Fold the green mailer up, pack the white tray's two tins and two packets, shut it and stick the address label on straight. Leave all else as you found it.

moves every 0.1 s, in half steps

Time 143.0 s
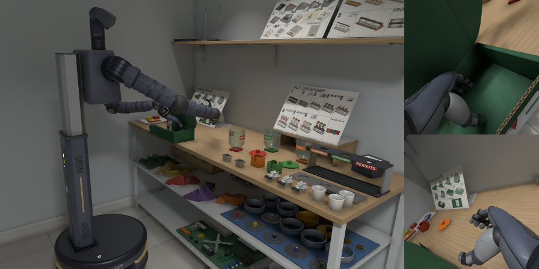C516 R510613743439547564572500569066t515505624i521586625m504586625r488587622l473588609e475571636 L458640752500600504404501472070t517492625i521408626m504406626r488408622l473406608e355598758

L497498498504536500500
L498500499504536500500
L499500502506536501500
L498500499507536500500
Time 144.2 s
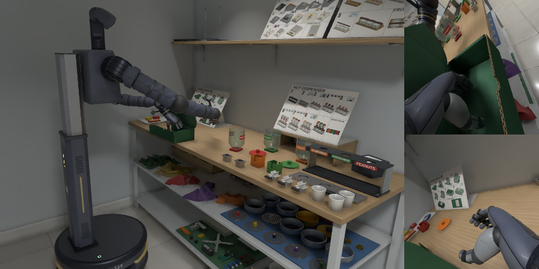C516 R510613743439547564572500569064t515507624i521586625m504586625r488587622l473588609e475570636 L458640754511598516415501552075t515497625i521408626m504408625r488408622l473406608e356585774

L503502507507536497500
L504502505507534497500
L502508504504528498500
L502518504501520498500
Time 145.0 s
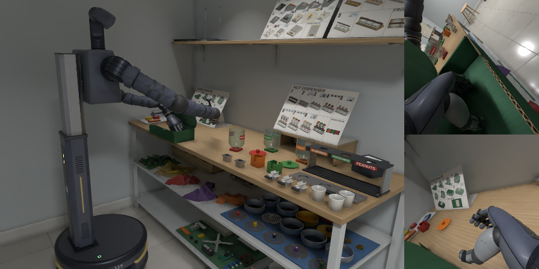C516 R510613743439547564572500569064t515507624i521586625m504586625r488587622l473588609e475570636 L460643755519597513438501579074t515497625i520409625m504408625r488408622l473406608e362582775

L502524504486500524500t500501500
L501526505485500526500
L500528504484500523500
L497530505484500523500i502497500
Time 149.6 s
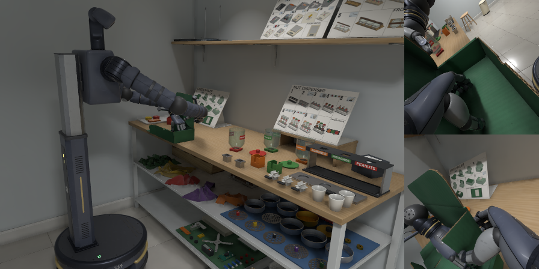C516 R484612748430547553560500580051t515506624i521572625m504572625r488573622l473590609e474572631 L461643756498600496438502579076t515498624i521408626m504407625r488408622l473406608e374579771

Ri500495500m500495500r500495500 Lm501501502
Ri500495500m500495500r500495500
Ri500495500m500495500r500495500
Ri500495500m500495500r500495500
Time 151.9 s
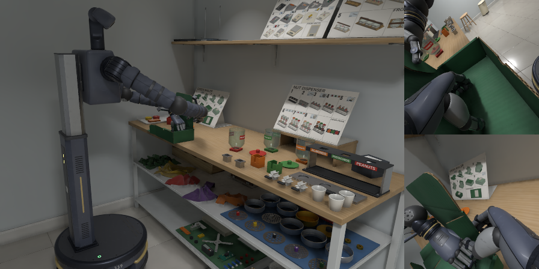C516 R484612748430547554561500579010t516533622i521559626m504557625r488555620l472587610e474572631 L461643755498600496439502579076t514499624i521408626m504408625r488408622l473406608e374579771

Rt499487501i500514499m500517500r500510501l500511496
Rt499475502i500523499m500522499r499522502l499514494
Rt499467501i499527499m500525500r500526501l500511495 Lt501490500
Rt500471499i500516500l500508496 Lm499503501
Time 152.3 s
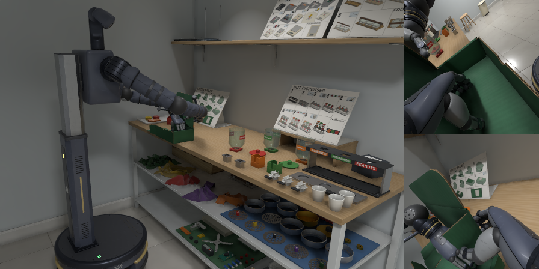C516 R483612748430547553560500580058t515507624i521582625m504580625r487576622l472600605e474572631 L461643755498600496439502579075t514498624i521408626m504407626r488408622l473406608e374579771

Rt500480498i500505501m500507501r500510500
Rt501491498 Lm499504501
Rt500506501
Rt500513502l500499501 Lt501492501
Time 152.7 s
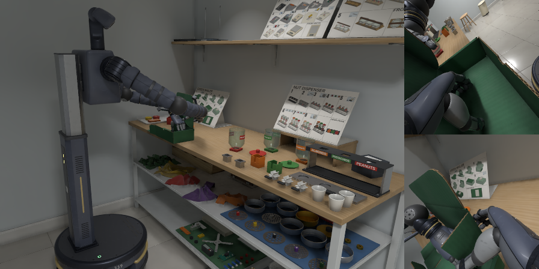C516 R483612748430547553560500580082t515490622i521587626m504587626r488586622l472604602e474572631 L461643755498600496439502579075t514498624i521408626m504407625r488408622l473406608e374579771

Rt500514502l500497502
Rt500511501l500496502 Lt502492501
Rt500508501l500495502 Lm499504501
Rl500495502
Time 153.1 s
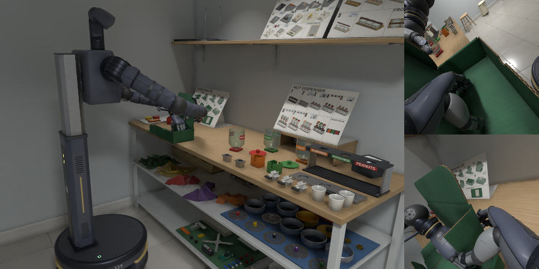C516 R483612748430547553560500580068t515503624i521587626m504587626r488586622l472598606e474572631 L461643755498600496439502579075t515498624i521408626m504407625r488408622l473406608e374579771

Rl500497501 Lm499505501
Rl500498501
Rl500498501 Lt502492501
Rt500501500l499498501
hold
Rt500500499
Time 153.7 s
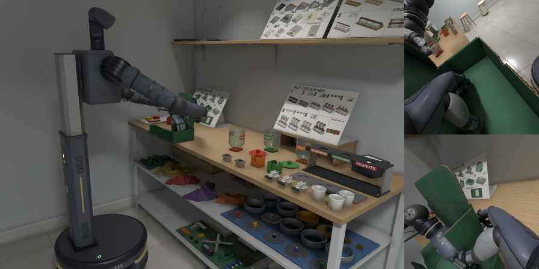C516 R483612748430547553561500580067t515505625i521587626m504587626r488586622l472590609e474572631 L461643755497600496439502579075t515498625i521408626m504408625r488408622l473406608e375579771

Rl500499500 Lm498505502
Rt500499500
hold
hold
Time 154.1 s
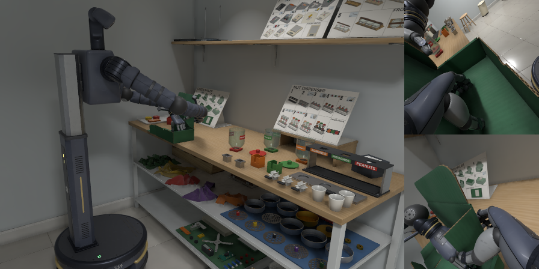C516 R483612748430547553561500580068t515504624i521587626m504587626r488586622l472589609e474572631 L461643755498600496439502579075t515498625i521408626m504408625r488408622l473406608e374579771

R504504500
R514504480t500499500 Lt503492500
R526504457
R538504448
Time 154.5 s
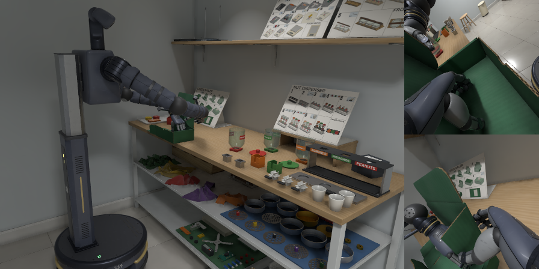C516 R486612743430547553561500580069t515503624i521587626m504587626r488586622l472589609e475572627 L461643755498600496439502579075t515498624i521408626m504408626r488408622l473406608e374579771

R543504451t500501500e502492469
R531502472t500503500 Lm499505501
R513504494t500504500
hold
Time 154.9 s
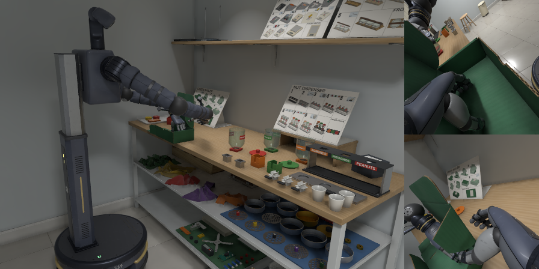C516 R492612735430547553561500580066t515505624i521587626m504587626r488586622l472589609e475571623 L461643755498600496439502579074t515498624i521408626m504408625r488408622l473406608e374579771

Rt500502500 Lt502493501
hold
R504502498498500499500t500496500i500504500m500504500r500505500l500503499 L492526505t502494501
R508500463490500489500t500495500i500505500m500505500r500506500l500504499 L489490503
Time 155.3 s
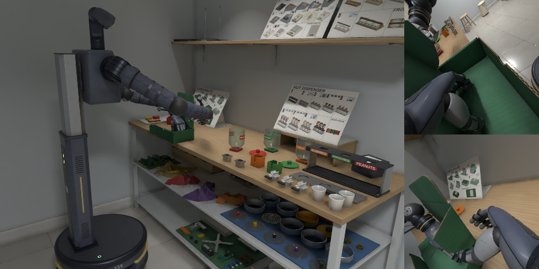C516 R492612735430548553561500580066t515506624i521587626m504587626r488587622l472590609e475571623 L461643755498600496439502579074t515497624i521408626m504408625r488408622l473406608e374579771

R514496422483498478500l500504499 L484446500m498504501
R508492405480496472500 L483410497501492503500t500502500m500500499e465472542
R496492409481494470500 L478406498500484500500t499505499m501497499e459468545
R480496432481492470500 L473432507499474502500t498506499m501496499
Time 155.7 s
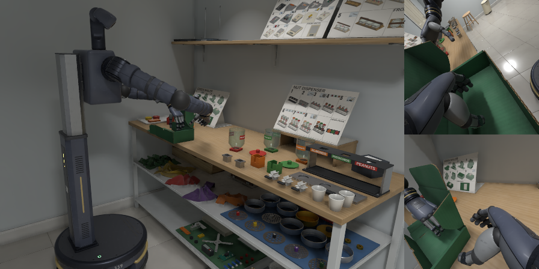C516 R494612716440567544559499581074t515502624i521591626m504591626r487592622l472594608e478559605 L457628755496600496434500575070t516494625i521408626m503411626r488408622l473406608e367574779

R466502456478492471500 L474464517497468501500
R454506475478492471500e514436480 L475484522497464501500
R445506483479492469500 L474492524497464501500
R440506487481490470500 L475494522497464501500
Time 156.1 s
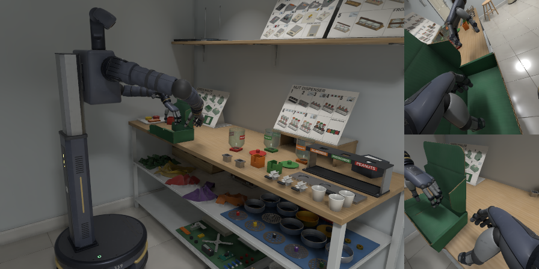C516 R485614709456586528554500584074t515502624i521591626m504591626r488592622l472594608e481546600 L451622759497600494417501556075t515498624i521408626m504408625r488408622l473406608e355573784

R439506493480490472500 L474496520499466502500
R435508508481492470500 L475498518500466500500
R432506524482494468500 L476500521498464499500
R430504547483496471500 L477500523497464501500
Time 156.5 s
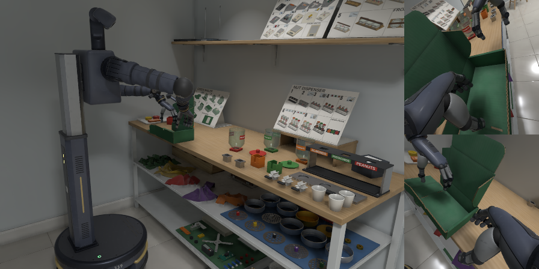C516 R471616709476596513548500587074t515502624i521591626m504591626r488592622l472594608e482547605 L446621763499600492405501531075t515498624i521408626m504408625r488408622l473406608e345573786

R432500571486498473500 L475500522499464502500
R434500586487500476500e506526630 L475500522499464502500
R440502592487500478500e496520640 L475500522497464501500
R471510592490500482500e487514623 L475500522497464501500
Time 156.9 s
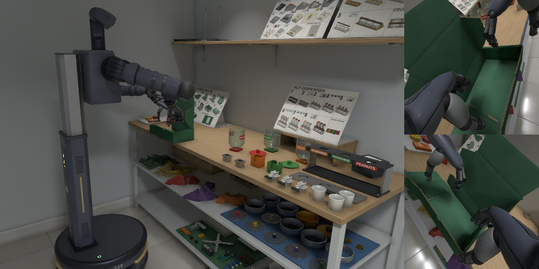C516 R457616726494600502548501588074t515502624i521592626m504591626r488592622l472594608e483553632 L440621768501600490400501503075t515498624i521408626m504408625r488408622l473406608e337573787

R507520590496500488500e481510598 L473500526497464501500
R527546572499500495500 L474502528497464501500
R529576545 L473508533495464501500
R519598519 L469514544490468501500
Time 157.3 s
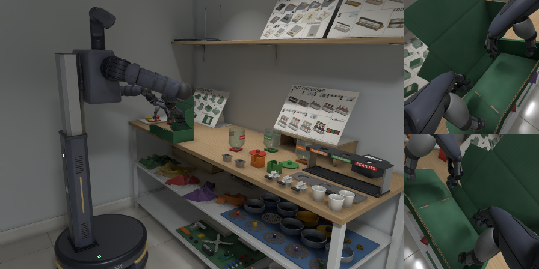C516 R460626742500600499548501588074t515502624i521592626m504591626r488592622l472594608e478558648 L435622775503599488403500476075t515498624i521408626m504408625r488408622l473406608e329573786

R509604505e476550509 L465522558484470500500
R501582498 L461534572477476500500
R499548497 L462542580472484500500
R501530498 L475530557480490498500
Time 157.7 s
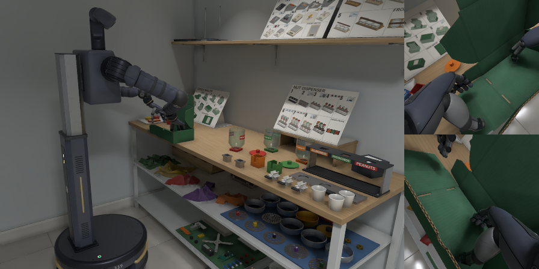C516 R461643743500600500548501588074t515502624i521592626m504591626r488592622l472594608e474566649 L427629789506596472409494459075t515498624i521408626m504408625r488408622l473406608e322570786

R501528498 L491510523
R500526493 L501500503
R500526493497498501500i501501500m501503501
Rm501503501
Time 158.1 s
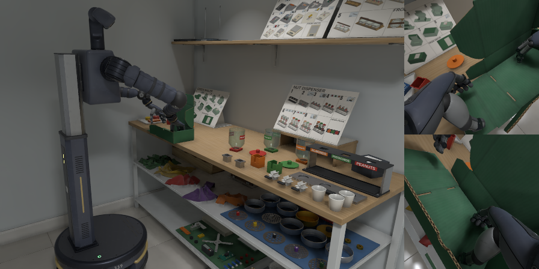C516 R462644744500600501548499588074t515502624i521592626m504590625r488592622l472594608e473567650 L425630792508595469410494457075t515498624i521408626m504408625r488408622l473406608e321570786

R500526493497500501500
Rm501504501
Rm500505501
Ri500501499
Rm500506501 L503502502
L505504503
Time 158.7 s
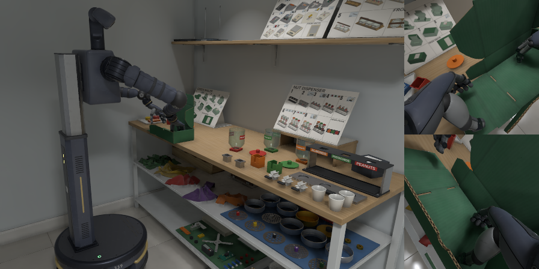C516 R462644744501600500548499588074t515502624i521592625m504590625r488592622l472594608e473567650 L425630792508595469410494457075t515498624i521408626m504408625r488408622l473406608e321570786

hold
Rm501507501
Ri500499501m501507502
hold
Rm501508502 L506504517497500501500
L514506550492502505500
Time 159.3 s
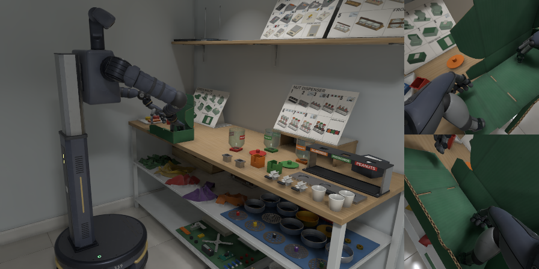C516 R462644744501600501548499588074t515502624i521592626m504590625r488592622l472594608e473567650 L426630793508595469410494457075t515498624i521408626m504408625r488408622l473406608e322570786

L526510574488504504500
R500526496t499499500m501508501 L537516578486504503500
L547522561489504503500
Rm501509501 L562528528493502500500
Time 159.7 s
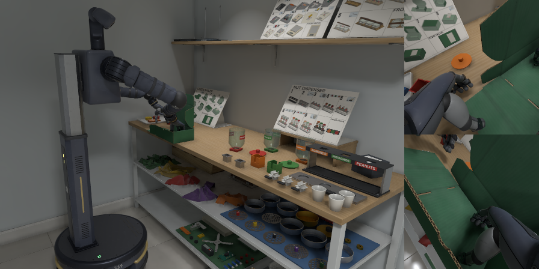C516 R462644744501600501548499588074t515502624i521591626m504590625r488592622l472594608e473567650 L431632807505592461409488461075t515498624i521408626m504408625r488408622l473406608e337573787

L567530493494500499500
Rm501510501 L559526461
L531520444
L485512444503498499500e452504502
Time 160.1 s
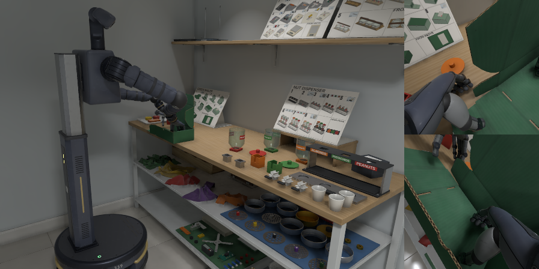C516 R462644744501600501548499588074t515502624i521591626m504590625r488592622l472594608e473567650 L444637800505590457408487462075t515498624i521408626m504408625r488408622l473406608e347576783

Rm500511501 L450508447508498498500
L444506441515498495500
Rm500511501 L461506430520500493500
Rm501511501 L486506419526504492500
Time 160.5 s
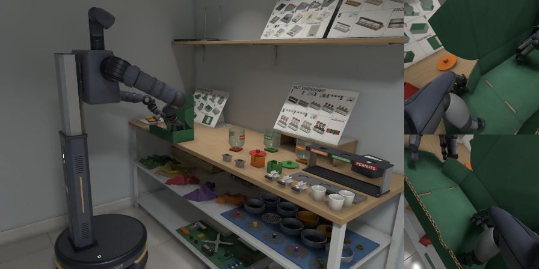C516 R461644744501600500548499588074t514502624i521591626m504591625r488592622l472594608e473567650 L434638787509594468409495460076t515498624i521407625m504408625r488408622l473406608e330576784

L512504418527504490500
L539504428520496491500i501502500
L536500459512492496500
Rt499498500 L493496515503496502500i501502500
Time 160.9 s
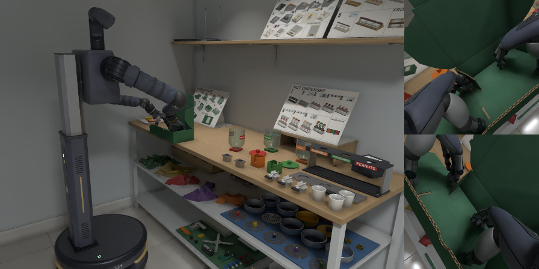C516 R461644743501600501548499588074t515502624i521591626m504592625r488592622l472594608e473567650 L438638773515597483410507458075t515498624i521409625m504408625r488408622l473406608e329584778

L456494562496502507500i501500500
Rm500510501 L447492585490504508500
L446492575488498504500i500499500
L434494540490486501500
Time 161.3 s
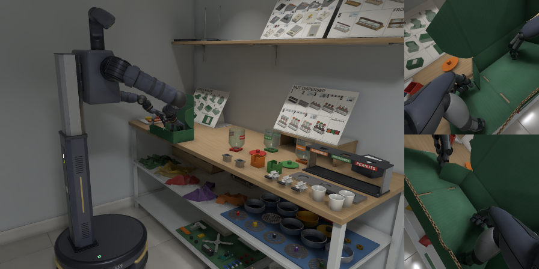C516 R461644744501600501548499588075t514502624i521591626m504592625r488592622l472594608e473567650 L427636787511597478409501458075t515498624i522409625m504408625r488408622l473406608e321573784

L428502499493476500500
L444508464496470500500
Rt500499500 L478512454498470499500
Rm500509501 L527508467500474500500
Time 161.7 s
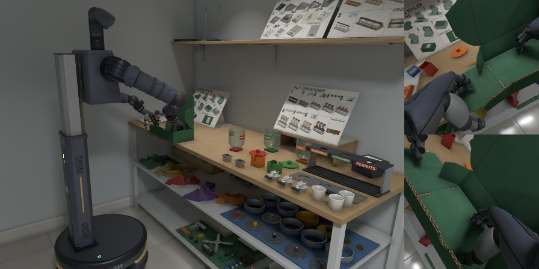C516 R461644744501600501548499588075t514502624i521591626m504593625r488592622l472594608e473567650 L415637782517596478420500440075t515498624i521409625m504408625r488408622l473406608e309573780

Rt500498500m500508501 L563504491499476502500
L576504520499478502500
Rt501497500 L580504527500486500500e574534493
R501526494 L580502503502498501500e575524496
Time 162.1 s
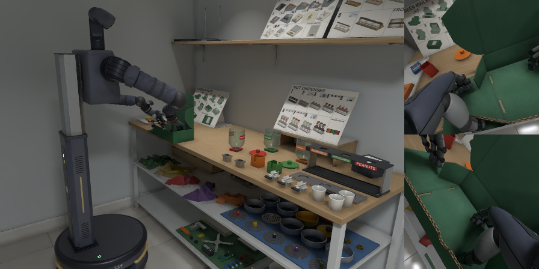C516 R461644744501600501548499588075t514502624i521591626m504593625r488592622l472594608e473567650 L430637783520596480430500429076t514500624i521409625m504408625r488408622l473406608e323584777

Rm500507501 L574502477502508501500t501501501i500497500m500497500r500497500l500498499
L556504461500514500500t502502501
L541502455500516500500t503506500i500494500m500494500r500494500l500495498
L533502452500516500500t504508500i500492500m501494500r500494500l500495498
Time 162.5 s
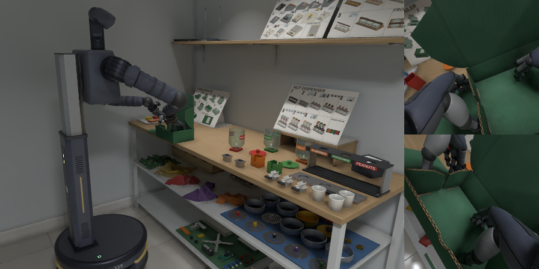C516 R461644744501600501548499588075t515502624i521591626m504593625r488592622l472594608e473567650 L442637776517596479424500435080t513501625i520406625m503405625r488404622l473404606e335587775

L533502452498514499500t504510499i501490499m501494500r500494500l500495498
L533502450498510499500t504514496i502490498m500491500r500492500l499494497
L527502458t504512496i502490497m500493500r500493500
L515502479500502500500t502510496i500496498m500493499
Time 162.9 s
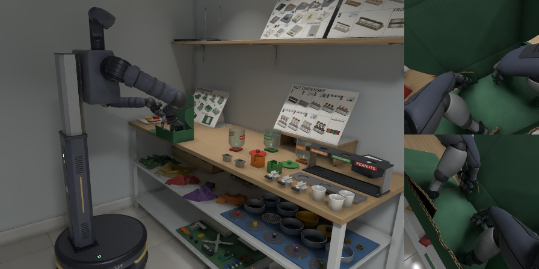C516 R461644744501600501548499588075t515502625i521591626m504593625r488592622l472594608e473567650 L448637766516596477419500441096t516511623i521395624m504397626r488396622l472398604e340590772

Rt501498500m500507501 Li500501500
Rm500506501 Lt502503498m501496499
Lt502502499i500501501m501495499
Lt500501500
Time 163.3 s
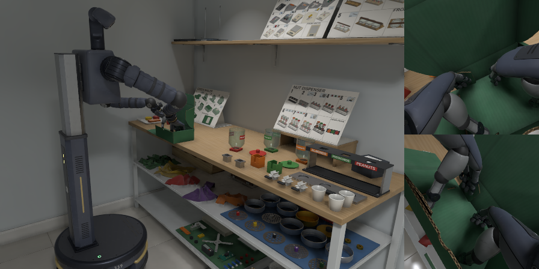C516 R461644744501600501548499588075t515502625i521591626m504593625r488592622l472594608e473567650 L449637765516596478419500441096t518515621i521393624m504395625r488393622l472396602e341590772

Rt502498500 Lt498500500
Lt499500500
Lt501500500
Lt501499500
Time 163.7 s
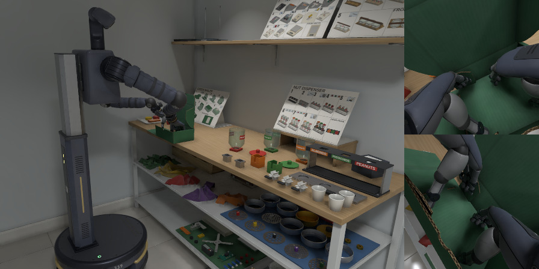C516 R461644744501600501548499588075t515502625i521591626m504593625r488592622l472594608e473567650 L449637765516596478419500441096t517514622i521394624m504394625r488393622l472396602e341590772

Lt500499500
Rm500505501 Lt501499500
L493502515t500499500
L472504546t502499500
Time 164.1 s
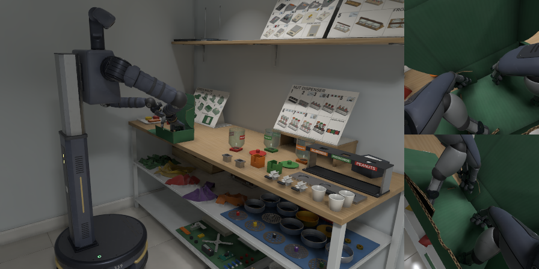C516 R462644744501600501548499588075t515502625i521591626m504593625r488592622l472594608e473567650 L447637767516596478419500441096t518512622i521394624m505392625r488393622l472396602e340590772

L452504572t499499500m500497500
L444504581t501499500m500498500e443458536
L453502567t500500501m500501500
L477502538t498501501m499503500
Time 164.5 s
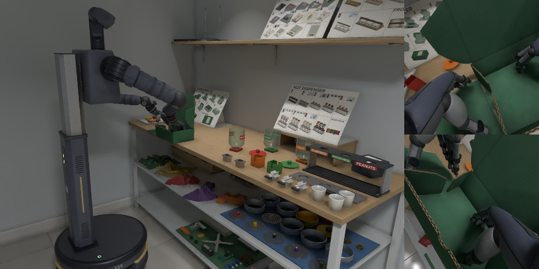C516 R462644744501600501548499588075t515501625i521591626m504592625r488592622l472594608e473567650 L436637782516596478419500441096t519511623i521394624m505391625r488393622l472396602e329582779

Lt498501501
Lt499501500
Lt498500500
hold
